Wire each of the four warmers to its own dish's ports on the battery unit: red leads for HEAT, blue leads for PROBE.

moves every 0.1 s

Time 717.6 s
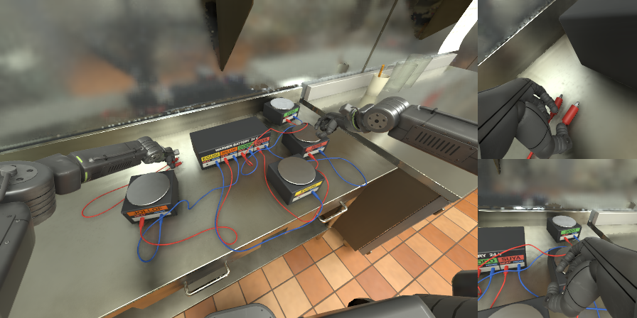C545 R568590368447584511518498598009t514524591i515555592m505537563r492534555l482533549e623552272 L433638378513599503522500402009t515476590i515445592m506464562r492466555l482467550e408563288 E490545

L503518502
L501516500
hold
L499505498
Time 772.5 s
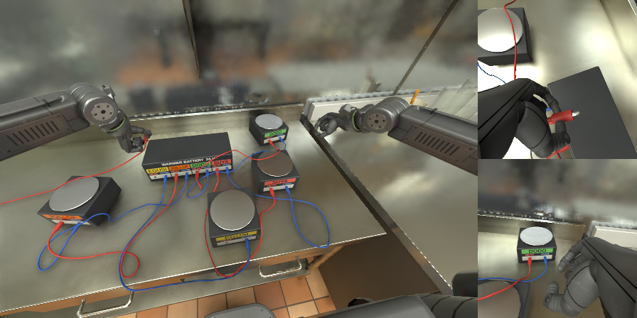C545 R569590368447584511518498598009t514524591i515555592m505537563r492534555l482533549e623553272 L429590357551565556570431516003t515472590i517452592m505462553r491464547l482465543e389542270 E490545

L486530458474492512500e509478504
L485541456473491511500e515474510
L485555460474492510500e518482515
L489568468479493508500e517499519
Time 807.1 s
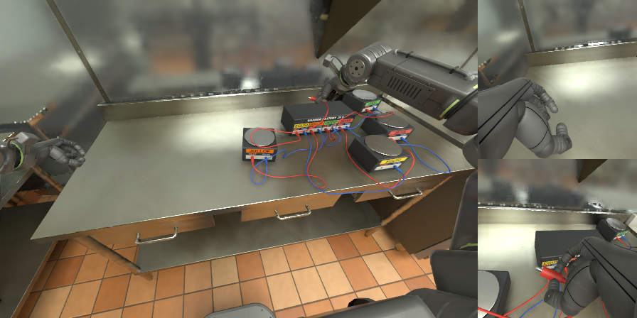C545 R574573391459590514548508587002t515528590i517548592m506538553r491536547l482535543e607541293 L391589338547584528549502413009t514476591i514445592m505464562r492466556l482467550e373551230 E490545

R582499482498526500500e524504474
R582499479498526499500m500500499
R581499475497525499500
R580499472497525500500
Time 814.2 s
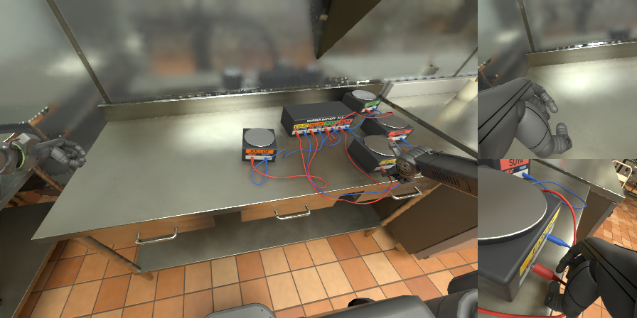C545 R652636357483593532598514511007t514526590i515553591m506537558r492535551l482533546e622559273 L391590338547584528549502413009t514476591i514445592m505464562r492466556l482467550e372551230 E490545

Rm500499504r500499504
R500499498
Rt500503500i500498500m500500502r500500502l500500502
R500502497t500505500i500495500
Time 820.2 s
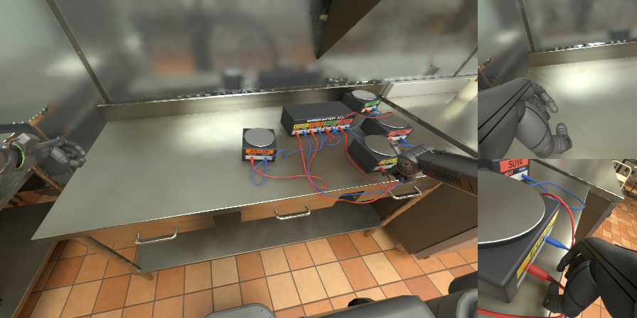C545 R652635357483593531598514511010t514524590i514556592m505537562r491534555l482533550e623559272 L391590338547584528549502413009t514476591i514445592m505464562r492466556l482467550e372551230 E490545

R502479487
R503476485
R502479487
R501485491
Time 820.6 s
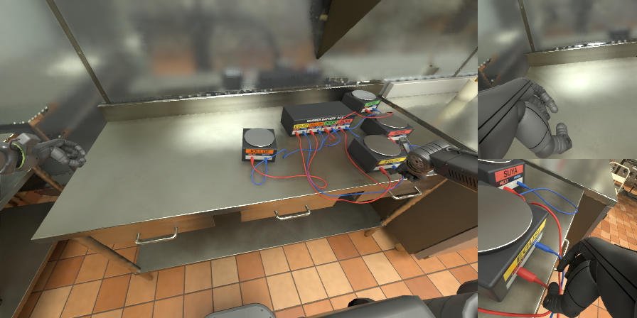C545 R653627353483593532598514511010t514524590i514556592m505537562r491534555l482533550e625557266 L391590338547584528549502413009t514476591i514445592m505464562r492466556l482467550e372551231 E490545

hold
R500497498
hold
hold
hold
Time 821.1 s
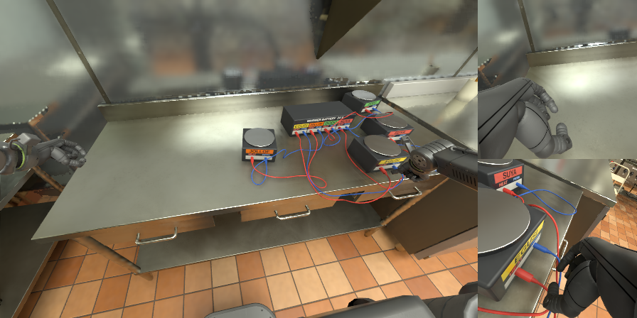C545 R653626352483593531598514511010t514524590i514556592m505537562r491534555l482533550e626557264 L391590338547584528549502413009t514476591i514445592m505464562r492466556l482467550e372551230 E490545

R498482499500499500500
R494464500501497500500
R481447502502492499500
R465441505503485498500
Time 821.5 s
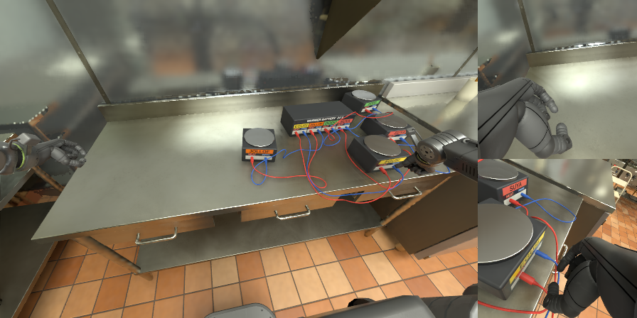C545 R651618353482593532598514514010t514524590i514556592m505537562r491534555l482533550e627556261 L391590338547584528549502413009t514476591i514445592m505464562r492466556l482467550e372551230 E490545

R448446508505478498500
R436456510506472498500
R428470511507468499500
R424482512507466499500
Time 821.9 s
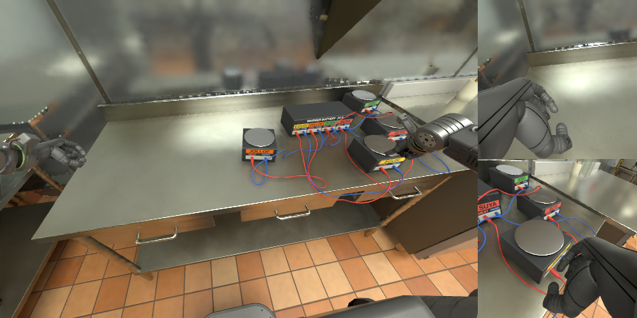C545 R631602357475592531589509544010t514524590i514556592m505537562r491534555l482533550e628556257 L391590339547584528549502413009t514476591i514445592m505464562r492466556l482467550e372551231 E490545

R422491513508465500500
R420496513508465501500
R420495513508465502500
R420491513508465503500
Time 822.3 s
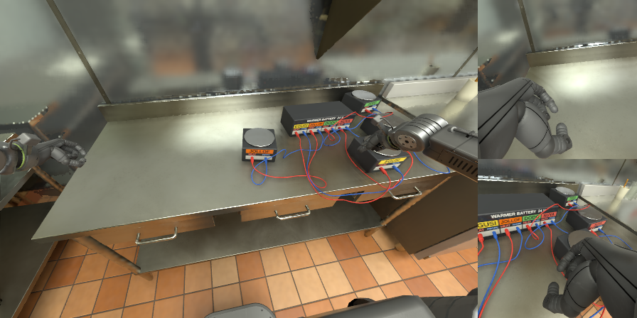C545 R606600361465589527567504574010t514524590i514556592m505537562r491534555l482533550e628555258 L391590339547584528549502413009t514476591i514445592m505464562r492466556l482467550e372551231 E490545

R421485513507465504500
R423480512507466505500
R429477512506468505500
R436476510506472505500e490492526 Le501500501
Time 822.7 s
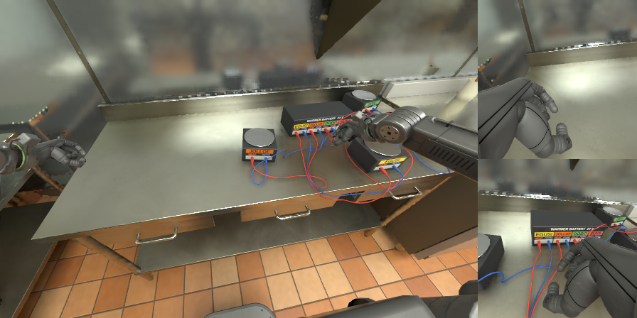C545 R582595365453586518537501593010t514524590i514556592m505537562r491534555l482533550e626555265 L391590338547584528549502413009t514476591i514445592m505464562r492466556l482467550e373551230 E490545

R448479508505477504500
R460482506504482503500
R475489504
R487494501501494502500
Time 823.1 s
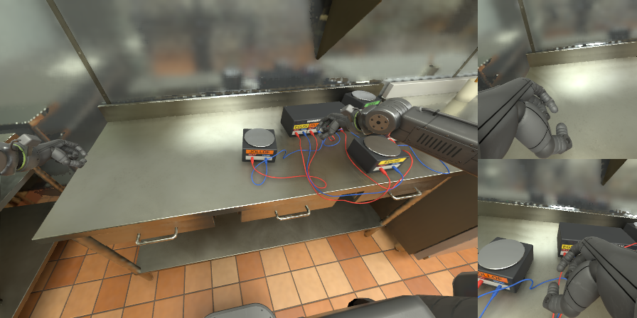C545 R570590367448584512520498598010t514524590i514556592m505537562r491534555l482533550e624553271 L391590338547584528549502413009t514476591i514445592m505464562r492466556l482467550e373551230 E490545

R495497500
hold
R500499499
hold
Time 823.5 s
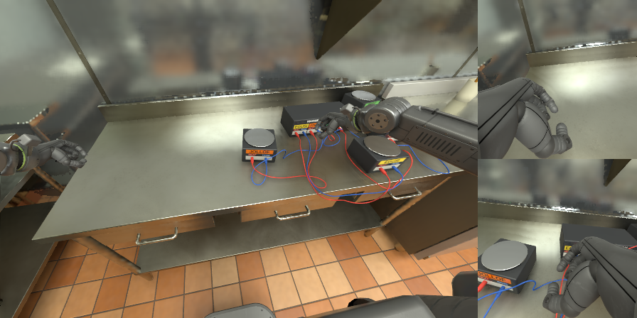C545 R569590368447584511518498598010t514524590i514556592m505537562r491534555l482533550e623553272 L391590338547584528549502413009t514476591i514445592m505464562r492466556l482467550e372551230 E490545

hold
hold
hold
hold
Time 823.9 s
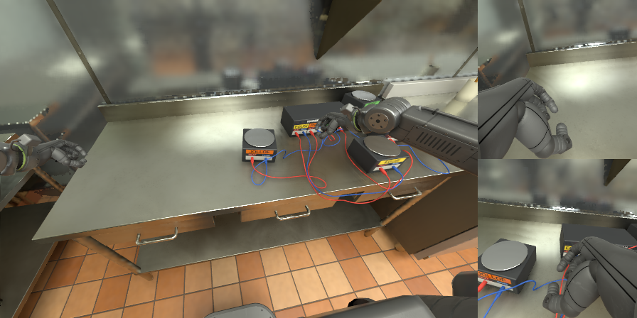C545 R569590368446584511518498598010t514524590i514556592m505537562r491534555l482533550e623553272 L391590338547584528549502413009t514476591i514445592m505464562r492466556l482467550e373551230 E490545

hold
hold
hold
hold
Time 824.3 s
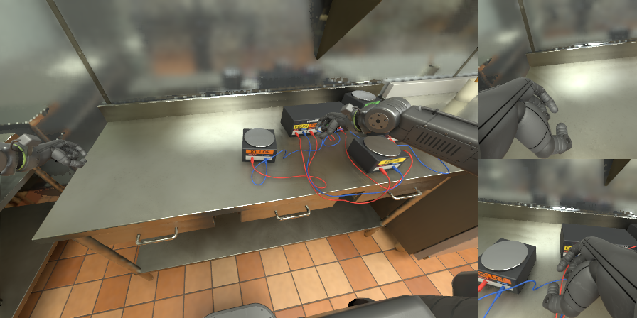C545 R569590368446584511518498598010t514524590i514556592m505537562r491534555l482533550e623553272 L391590338547584528549502413009t514476591i514445592m505464562r492466556l482467550e373551230 E490545

done
